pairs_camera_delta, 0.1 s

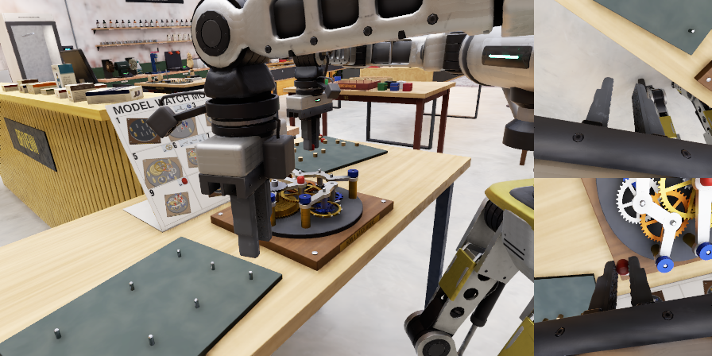R 107 -83 846, 7 93 36, -74 29 -60, 15. L -12 65 384, 7 93 36, 39 -36 85, 24. Base. Camera 363, -7 -93 -36

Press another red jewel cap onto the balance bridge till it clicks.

R: position x=+1 y=+19 z=-52 rotation rx=-0.3 ry=+0.0 rz=+0.0 grip=-15 | L: position x=+0 y=-1 z=+0 | base forward=+0 left=+0 turn_left=+0.0
